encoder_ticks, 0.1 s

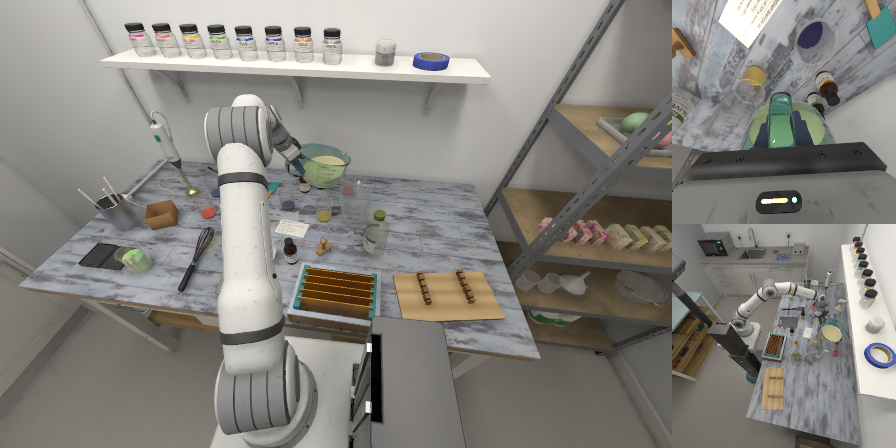R joints 76 46 69 -24 58 -106, 150 -699 216, -30 -23 -93, 66 -75 -2, 23. Torso joints 605. Base. Head -84 47. Camera -68 69 757, 7 -68 -73, -99 -11 0
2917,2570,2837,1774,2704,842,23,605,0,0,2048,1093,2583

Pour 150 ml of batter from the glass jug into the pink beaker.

2909,2561,2854,1735,2694,874,0,605,0,0,2048,1093,2583
